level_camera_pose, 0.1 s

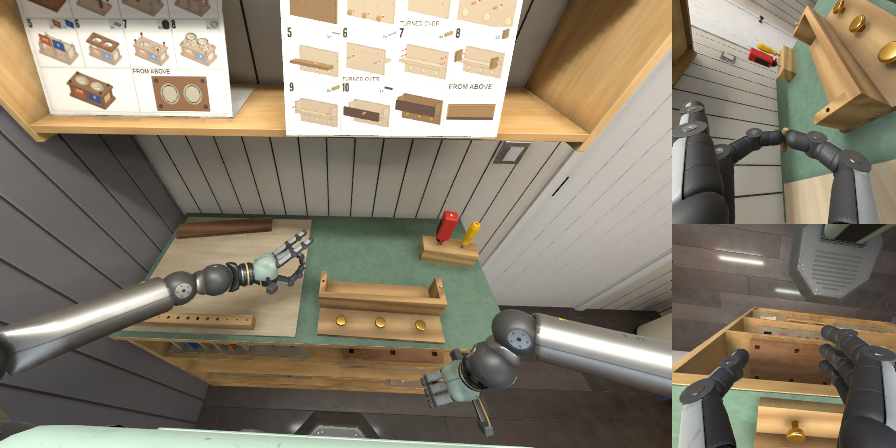R 287 743 116, 0 100 -1, -99 -1 -16, 83, tips 0 -51 145, 23 50 147, 0 49 147, -23 50 147. L -92 601 398, 88 29 38, -13 91 -38, 2, tips 0 12 129, 23 -91 139, 0 -8 130, -23 -92 138. Base. Head 2 47. Camera 1644, 0 73 68, 100 0 0
R572686279500600499401499484083t500500500i500500500m500500500r500500500 L477650350588529538487591462002t500500500i500500500m500500500r500500500 B500500500 E500500

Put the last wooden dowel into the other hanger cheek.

L478651350587525542499587452000t500498498m500505497 E499500
